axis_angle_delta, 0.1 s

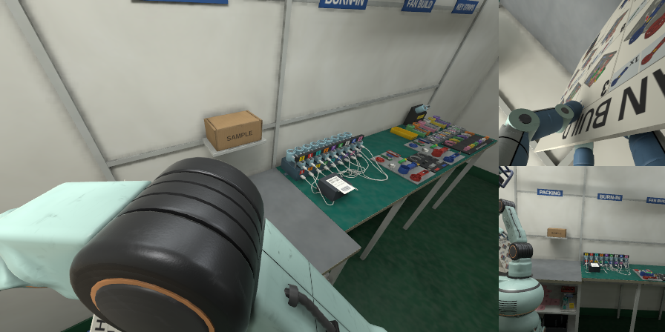R 459 323 293, 52 -45 -72, 13 88 -46, 0, tips 0 -8 146, 6 5 145, -4 5 146. Base. Camera 51 169 731, 71 -38 -59, -47 -88 0

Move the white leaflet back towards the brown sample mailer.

position: -0.5 -3.3 0.1; rotation: 0.01 0.00 -1.00 5.0; gripper: 4.0; thumb: 0.0 2.9 -2.1; index: -3.2 -2.0 -3.3; middle: 3.1 -2.1 -3.3
base: 0.0 0.0 0.0
